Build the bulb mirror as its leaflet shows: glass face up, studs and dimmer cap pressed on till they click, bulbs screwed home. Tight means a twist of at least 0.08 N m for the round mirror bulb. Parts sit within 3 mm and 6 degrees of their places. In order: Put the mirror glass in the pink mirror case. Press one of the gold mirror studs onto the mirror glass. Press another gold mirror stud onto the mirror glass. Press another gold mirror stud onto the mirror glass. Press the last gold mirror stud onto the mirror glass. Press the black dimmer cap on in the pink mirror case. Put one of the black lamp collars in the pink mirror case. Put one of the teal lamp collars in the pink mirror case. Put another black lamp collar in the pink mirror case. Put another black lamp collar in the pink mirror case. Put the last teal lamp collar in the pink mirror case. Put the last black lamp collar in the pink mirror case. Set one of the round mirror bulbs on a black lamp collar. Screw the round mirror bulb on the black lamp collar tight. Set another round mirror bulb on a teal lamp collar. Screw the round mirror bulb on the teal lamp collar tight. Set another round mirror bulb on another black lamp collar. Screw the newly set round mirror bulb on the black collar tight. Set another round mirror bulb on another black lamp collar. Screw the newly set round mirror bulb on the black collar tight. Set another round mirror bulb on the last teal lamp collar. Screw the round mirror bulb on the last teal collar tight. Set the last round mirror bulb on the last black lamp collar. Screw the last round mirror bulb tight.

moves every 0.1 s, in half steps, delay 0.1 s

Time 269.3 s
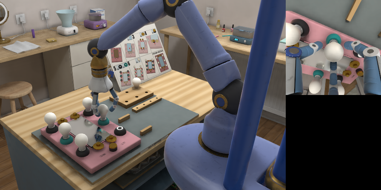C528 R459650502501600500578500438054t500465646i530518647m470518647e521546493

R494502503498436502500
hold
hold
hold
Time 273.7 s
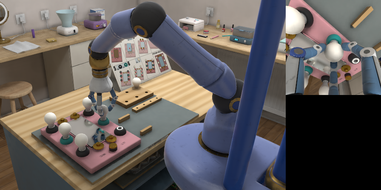C528 R459650502500600500584500445038t500474646i524514647m477514646e498551451

R496500503500502498500t500506498i491495497m508495497
R496500503500504498500t500501500i500500501m500501500
R496500503502504500500t500499500i501501500m499501500
R496500503502500500500t500499500i501501500m499501500
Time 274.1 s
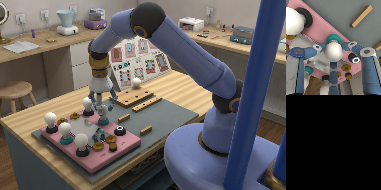C528 R459650502500600500582500443041t500472647i526515648m476515646e498551451

R497502505500486500500t500498499i501501499m498501499
R495502505500468500500t500498500i502501500m498501500
R497502505500436500500t500494500i504502500m495502500
R497502505500404500500
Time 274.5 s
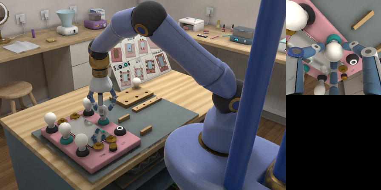C528 R459650502500600500594500467046t500469646i528516647m474516646e499549453

R495502505500392500500m496502500
R494500503500390500500
R494500503500388500500
R496502503500388500500e546458498
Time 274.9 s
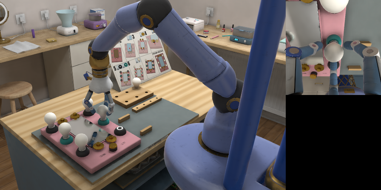C528 R459650502500600500592500539053t500465646i530517647m470518646e502547458

R497502505500390500500
R494500503500390498500
R497500505498390498500
R497502505498390500500
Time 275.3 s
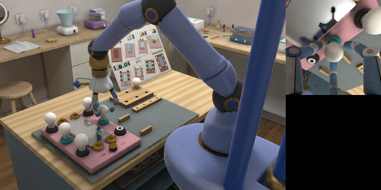C528 R459650502500600500521500598054t500465646i530517647m470518646e506545464

R494502503498388500500
R494502503500388500500
R494502503500390500500
R496502503498390500500
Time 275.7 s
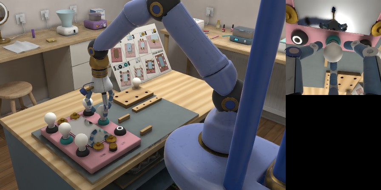C528 R459650502500600501440500580054t500465646i530517647m470518646e509543470

R496502503498390500500
R496502503498390500500
R496502503500388498500
R496502503500388498500
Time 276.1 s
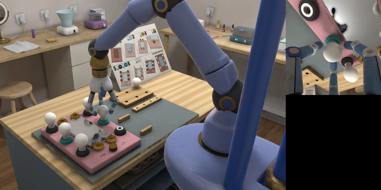C528 R459650502500600500400500508054t500465646i530517647m470518646e512543476

R494502503498390500500
R494502503498390500500
R496502503498390500500
R496502503498390500500
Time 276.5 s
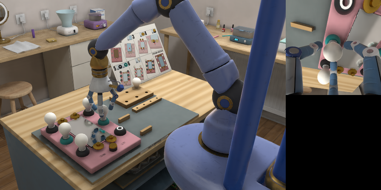C528 R459650502500600500428500431054t500465646i530517647m470518646e516544482

R494502503500388500500
R494502503500388500500e538470494
R496502501498390500500
R496502501498390500500
